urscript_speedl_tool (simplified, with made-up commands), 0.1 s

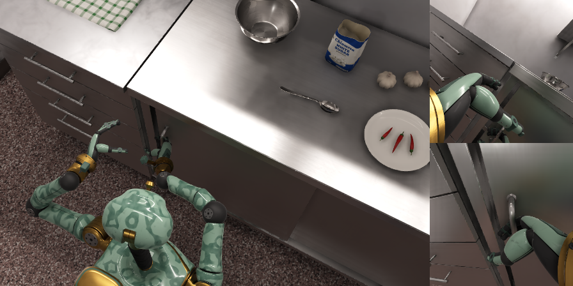R -185 1495 770, -64 55 53, 64 0 77, 40, tips 13 13 104, 18 66 105, 3 66 105. L -259 1299 695, 94 10 33, 32 8 -94, 81, tips 13 10 103, 18 -89 104, 3 -89 105. Camera 2114, 2 89 46, 100 -2 0

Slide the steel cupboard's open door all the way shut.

right: speedl(in_tool([0.010, -0.007, 0.015, 0.00, 0.00, 0.00]), a=5)
right: rq_move(131)
right: set_thumb([0.000, 0.000, 0.000])
right: set_index([0.000, 0.000, 0.000])
right: set_middle([0.000, 0.000, 0.000])
left: speedl(in_tool([0.000, 0.000, 0.000, 0.00, 0.00, 0.00]), a=5)
left: rq_move(0)
left: set_thumb([0.000, 0.000, 0.000])
left: set_index([0.000, 0.000, 0.000])
left: set_middle([0.000, 0.000, 0.000])
